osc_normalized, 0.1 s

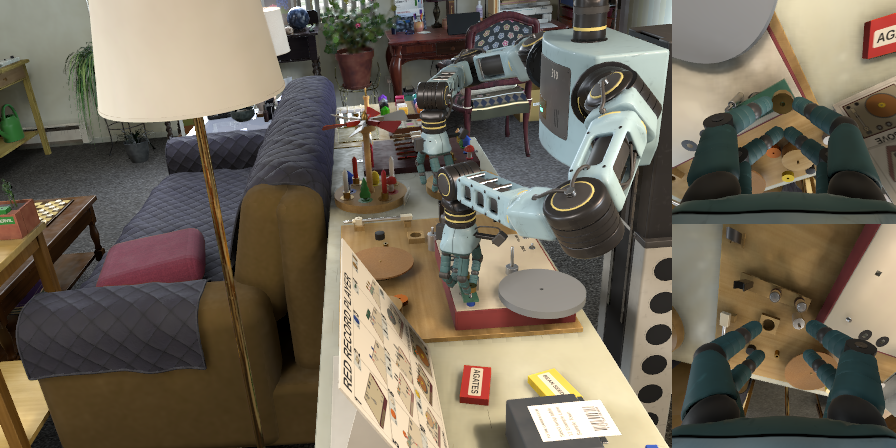R 341 -199 182, 0 0 -100, -35 94 0, 45, tips 18 -30 131, 19 31 131, -19 30 131, -19 -31 131. L 340 185 111, 0 0 -100, 50 86 0, 18, tips 18 15 131, 19 -19 131, -19 -8 129, -19 7 128. Base. Camera 513 1294 772, 5 -91 -42, -100 -2 -10

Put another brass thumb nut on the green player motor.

[0.000, 0.000, 0.000, 0.000, 0.000, 0.000, 0.20, 0.000, 0.000, 0.000, 0.000, 0.000, 0.000, 0.000, 0.000, 0.000, 0.000, 0.000, 0.000, 0.000, -0.001, -0.013, 0.000, 0.000, 0.000, 0.94, 0.000, 0.000, 0.000, 0.000, 0.000, 0.000, 0.000, 0.000, 0.000, 0.000, 0.000, 0.000, 0.000, 0.000, 0.000]
